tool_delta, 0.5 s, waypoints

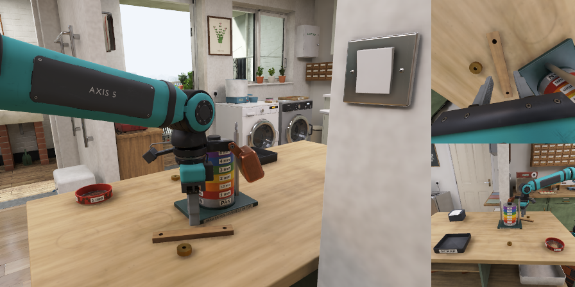R -56 289 556, 0 100 0, -16 0 99, 44. Base. Camera 342, -1 23 97, 100 2 0

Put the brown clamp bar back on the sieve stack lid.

R501498538500500501500
